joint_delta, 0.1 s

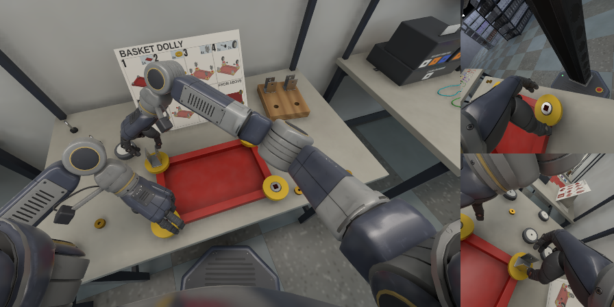R joints -23 70 -52 50 76 -77 -48, 424 248 126, 1 1 -100, -32 95 0, 44, tips 15 18 125, 23 76 126, 6 76 125, -10 40 68, -21 39 60. L joints 86 60 -99 125 97 -92 -74, 231 183 80, -1 0 -100, 44 90 -1, 89, tips 15 5 124, 24 -99 126, 7 -99 126, -10 -40 66, -21 -39 59. Torso joints 550. Base. Head 0 57. Camera 103 2 598, 54 0 -84, 0 -100 0

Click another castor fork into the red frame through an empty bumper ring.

R501524495501515486514500t500499500i500501500m500500500r500500498l500500500 L500500500500500500499499t500500500i500500500m500500500r500500500l500500500 B500500500
